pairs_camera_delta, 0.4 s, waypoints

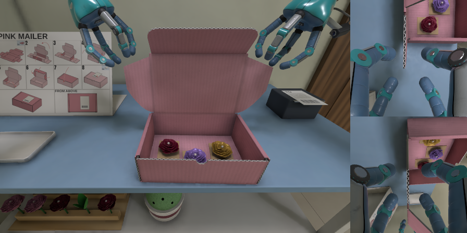R 222 -134 337, -46 78 43, -64 4 -77, 45, tips 0 -29 123, 29 0 123, 0 29 123, -29 0 123. L -125 -140 338, 46 78 42, 62 6 -78, 45, tips 0 29 123, 29 0 123, 0 -29 123, -29 0 123. Base. Head 0 32. Camera 287, 0 -85 -53

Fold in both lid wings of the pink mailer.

R: position x=-14 y=+29 z=+18 rotation rx=-2.1 ry=+1.6 rz=+0.9 grip=-11 thumb thumb_x=+0 thumb_y=+5 thumb_z=+0 index index_x=-4 index_y=+0 index_z=+0 middle middle_x=+0 middle_y=-5 middle_z=+0 ring ring_x=+5 ring_y=+0 ring_z=+0 | L: position x=+24 y=+28 z=+22 rotation rx=-2.6 ry=-0.7 rz=+0.2 grip=-11 thumb thumb_x=+0 thumb_y=-5 thumb_z=+0 index index_x=-5 index_y=+0 index_z=+0 middle middle_x=+0 middle_y=+5 middle_z=+0 ring ring_x=+5 ring_y=+0 ring_z=+0 | base forward=+0 left=+0 turn_left=+0.0
